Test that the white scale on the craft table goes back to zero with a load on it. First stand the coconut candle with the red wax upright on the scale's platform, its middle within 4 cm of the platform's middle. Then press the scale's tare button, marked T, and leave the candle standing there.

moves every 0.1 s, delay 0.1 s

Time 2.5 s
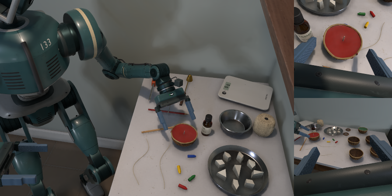C543 R433648352599511507509474404110e336696379 L531697424534560428410500457110e460692510

L508514483
L506511487
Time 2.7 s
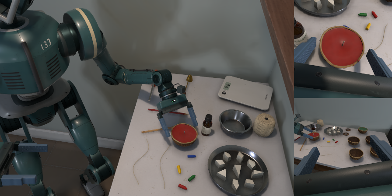C543 R433648352599511507509474404110e336696379 L533701418534560428410500457110e461696502

L505509490
L504506493
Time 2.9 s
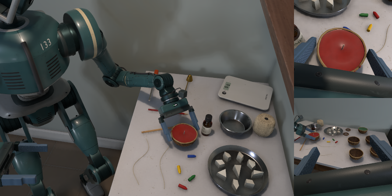C543 R433648352599511507509474404110e336696379 L534702417534560428410500457110e462696501

L502504496
hold
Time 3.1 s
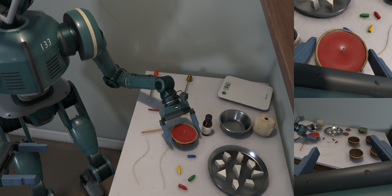C543 R433648352599511507509474404110e336696379 L535704415534560428410500457110e462697500

hold
L500500500500500500478
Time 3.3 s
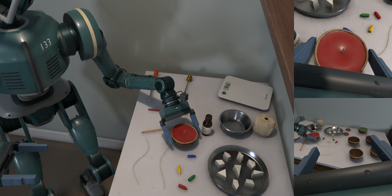C543 R433648352599511507509474404110e336696379 L535704415534560428410500457110e462697500

hold
hold
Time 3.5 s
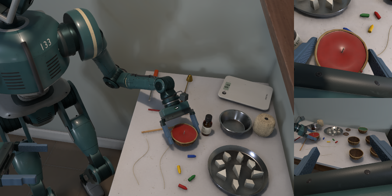C543 R433648352599511507510474404110e336696379 L535704415534560428410500457103e462697500

hold
hold
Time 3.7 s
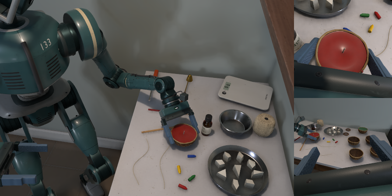C543 R433648352599511507510474404110e336696379 L535704415534560428410500457098e462697500

hold
L501485500500497500500e498505486
L501469500500494500500e497510470
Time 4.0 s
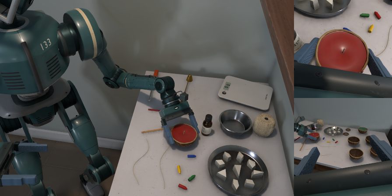C543 R433648352599511507509474404110e336696379 L535704415534561428410500457098e462697500

L501456500500492500500e501511457
L503450502500491500500e507508448
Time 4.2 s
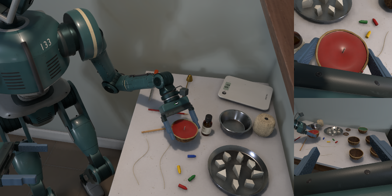C543 R433648352599511507509474404110e336696379 L535695415538560430412500452098e461699494

L508449506500490500500e514502443
L514453511500489500500e520496443
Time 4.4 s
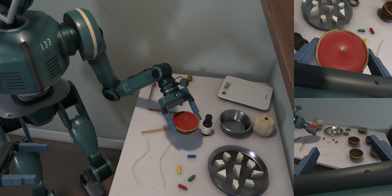C543 R433648352599511507509474404110e336696379 L537682416544560434417500444098e464701476

L525468520500488500500e522493460
L535483529500488500500
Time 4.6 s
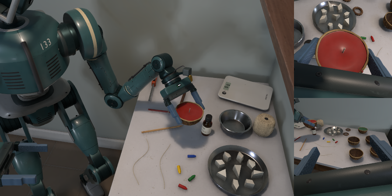C543 R433648352599511507509474404110e336695379 L540675419549560437420500439098e466700470

L541493534500489500500
L542497535500490500500
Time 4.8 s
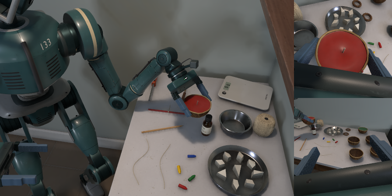C543 R433648352599511507509474404110e336696379 L548673425554561441426500433098e471698466

L541499534500491500500
L541501534500491499500e519492511
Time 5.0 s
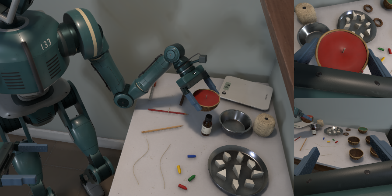C543 R433648352599511507509474404110e336696379 L558673433557561445431500428098e476696467

L541503535500490499500e517492512
L541505535500490500500e517491510
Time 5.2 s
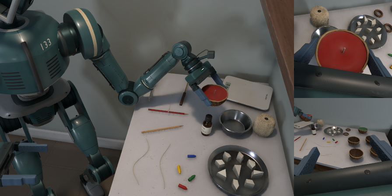C543 R433648352599511507509474404110e336696379 L567673440561561449436500423098e481695469

L541506534500490500500e517491508
L541508534500490499500e516491508
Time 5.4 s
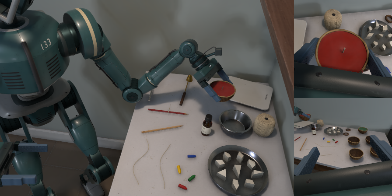C543 R433648352599511507510474404110e336696379 L576675447564561454442499419098e485693472

L540510534500490499500e514490508
L539512534500490499500e515489508
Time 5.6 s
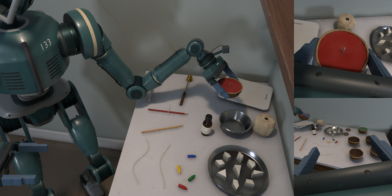C543 R433648352599511507510474404110e336696379 L585677455568560458448499415098e488690473

L539514534501489499500e515489507
L539515533501490500500e516487507
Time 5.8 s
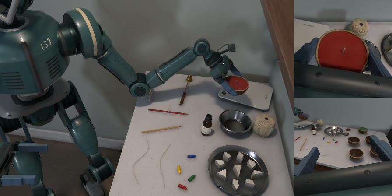C543 R433648352599511507510474404110e336696379 L594680462571560463455499411098e492688475

L538516532500490500500e517486507
L535519531500491499500e515486506
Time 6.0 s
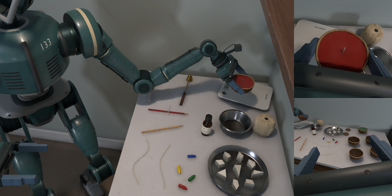C543 R433648352599511507510474404110e336696379 L602683469573561469461499408098e495685476

L529521525501493499500e512488506
L522521519
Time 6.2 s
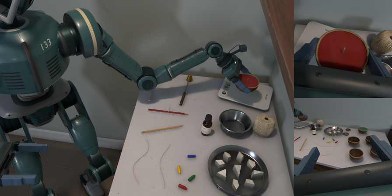C543 R433648352599511507510474404110e336696379 L610688475575561473467499406098e499682478

L515520514500498500500
L511518510
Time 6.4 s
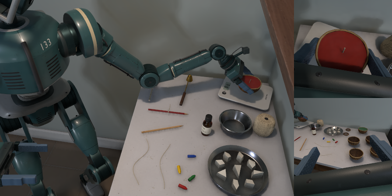C543 R433648352599511507510474404110e336696379 L614693479576561475469500405098e501679479

L506511505
hold
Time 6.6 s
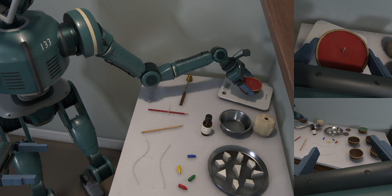C543 R433648352599511507510474404110e336696379 L616697481576561475470499405098e502678480

L500499500
hold
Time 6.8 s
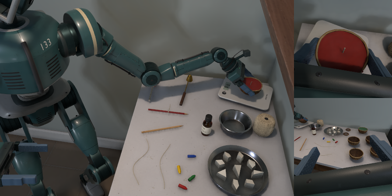C543 R433648352599511507510474404110e336696379 L617696481576561476470499405098e503678480

hold
L500501499
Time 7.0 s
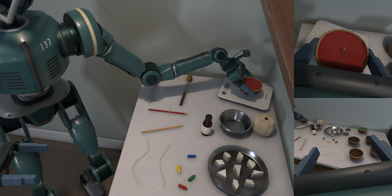C543 R433648352599511507510474404110e336696379 L617697481576561476470499405098e503678480

L500503500
L500505500
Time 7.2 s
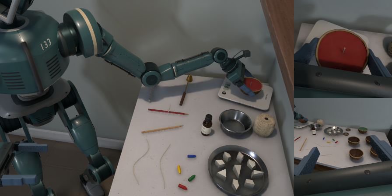C543 R433648352599511507510474404110e336696379 L617697481576561476470499405098e503678480

L499505500
L499504500
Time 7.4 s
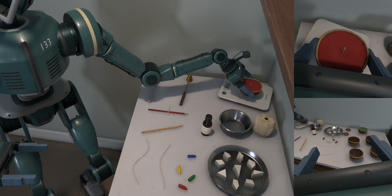C543 R433648352599511507510474404110e336696379 L617699481576561476470499405098e502678480

L500503500
L500503500
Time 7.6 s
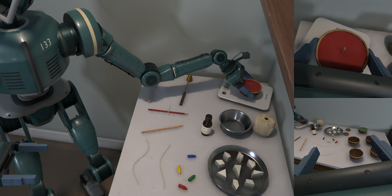C543 R433648352599511507510474404110e336696379 L617699481576561476470499405098e502678480

L500503500
L500500500
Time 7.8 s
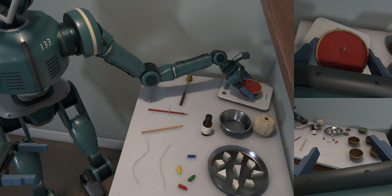C543 R433648352599511507509474404110e336696379 L617699481576560476470500405098e502678480

hold
hold
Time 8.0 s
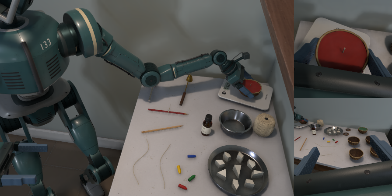C543 R433648352599511507510474404110e336696379 L617699481576561476470500405098e502678480

hold
hold
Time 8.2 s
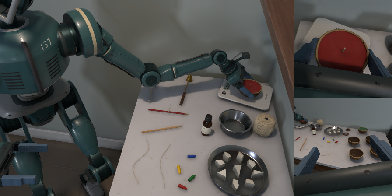C543 R433648352599511507509474404110e336696379 L617699481576560476470500405098e502678480

hold
L500500500500500500512
